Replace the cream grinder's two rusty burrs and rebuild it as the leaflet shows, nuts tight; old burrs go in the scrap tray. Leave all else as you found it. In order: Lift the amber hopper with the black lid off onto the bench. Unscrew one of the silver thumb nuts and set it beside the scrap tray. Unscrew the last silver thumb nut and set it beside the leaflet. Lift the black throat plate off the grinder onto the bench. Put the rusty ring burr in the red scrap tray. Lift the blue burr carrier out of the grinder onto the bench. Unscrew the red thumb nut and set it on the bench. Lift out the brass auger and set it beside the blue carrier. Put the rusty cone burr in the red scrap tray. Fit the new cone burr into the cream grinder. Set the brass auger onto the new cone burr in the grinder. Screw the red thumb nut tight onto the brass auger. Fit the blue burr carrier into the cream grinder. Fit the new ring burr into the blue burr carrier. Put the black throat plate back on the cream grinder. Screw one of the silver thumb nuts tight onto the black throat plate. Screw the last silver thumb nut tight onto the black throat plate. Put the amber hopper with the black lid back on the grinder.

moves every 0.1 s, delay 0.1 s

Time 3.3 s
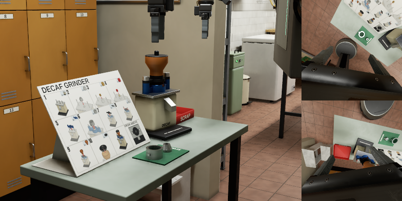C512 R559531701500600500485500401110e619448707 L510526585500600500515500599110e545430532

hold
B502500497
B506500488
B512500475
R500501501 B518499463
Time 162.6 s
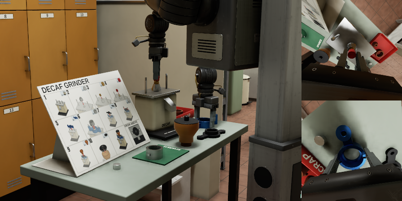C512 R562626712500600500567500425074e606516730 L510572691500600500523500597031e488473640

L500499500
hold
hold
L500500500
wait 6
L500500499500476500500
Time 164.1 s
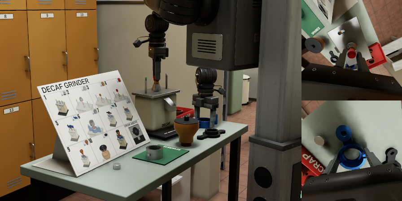C512 R562626712500600500567500425074e606516730 L510572691500600500459500591031e485478640

L500500499500436500500
L500500499500436500500e495508499
L500500500500436500500e500500500
L500500500500436500500
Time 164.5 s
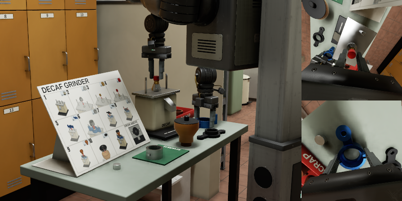C512 R562626712500600500567500425074e605516730 L510572691501600500403501526031e483482640

L501499500500435500500e500500500
L500500499500435500500e501497500
L500499499500436500500e502498501
L500500499500436500500e500500500
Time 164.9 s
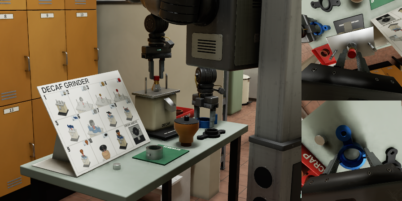C512 R562626712500600500567500425074e605516730 L510572691500600500420500440031e483482640

L500500500500436500500e502499501
L500500499500436500500e500500500
L500499500500435500500e500501500
L500500499500436500500e500501500
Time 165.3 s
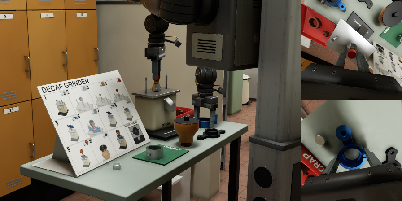C512 R562626712500600500567500425074e605516730 L510572691500600501496501400031e483482640

R500499499 L500500499500436500500e501502501
L500499499500436500500e500499500
L500500500500435499500e500500500
L500500500500435499500e500500500
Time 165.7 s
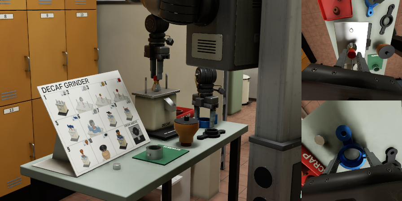C512 R562626712500600500567500425074e605516730 L510572691500600500575501434031e483482640

L500500499500440500487e501498500
L500499499500461500500
L500500499500484500500
L500499500
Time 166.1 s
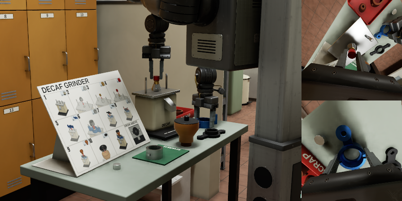C512 R562626712500600500567500425074e605516730 L510572691500600500600500496024e483482640

L500499500500504500500
L500499500500525500500e504490500
L500499500500548500492
L500500500500561500500
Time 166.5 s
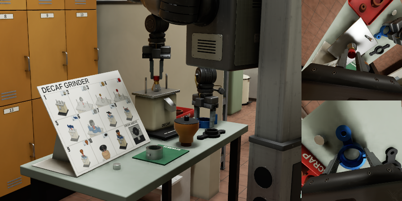C512 R562626712500600500567500425074e605516730 L510572691500600500599500485024e484481640

L500500500500564500500
L500500500500564500500e510482500
L500500500500565500500e507486499
L500500500500565500500e504494500
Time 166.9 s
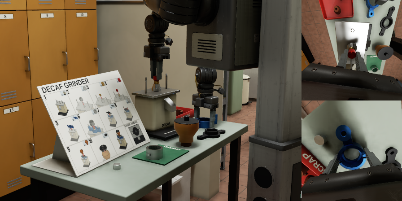C512 R562626712500600500567500425074e605516730 L510572691500600500543500410024e487473640

L500499500500565500500e501499500
L500499499500564500500e500500500
L500500499500564500500e500500500
L500500499500564500500e500500500
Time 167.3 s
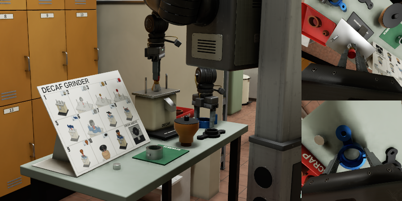C512 R562626712500600500567500425074e605516730 L510572691500600500456500410024e488473640

L500500499501564500500e501498500
L500500499501565500500e500499500
L500500499500565500500e499501500
L500500499500565500500e499501500
